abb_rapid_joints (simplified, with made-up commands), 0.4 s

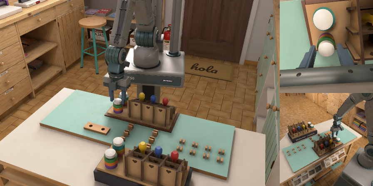R joints 6 22 -6 125 4 33 -2, 451 -80 897, 0 0 -100, 23 97 0, 47. Torso joints 506. Base. Camera 1424 162 1592, -83 -12 -55, -14 99 0
MoveAbsJ [6.1,22.1,-6.3,125.3,4.1,32.7,-1.9], v10, fine, tool0;
g_MoveTo 46.7;
Set_torso [506.2];
Set_base [0.0,0.0,0.0];

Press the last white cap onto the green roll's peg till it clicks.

MoveAbsJ [3.6,12.1,-7.1,123.6,1.7,44.5,1.7], v200, fine, tool0;
g_MoveTo 86.7;
Set_base [-0.1,0.0,0.0];
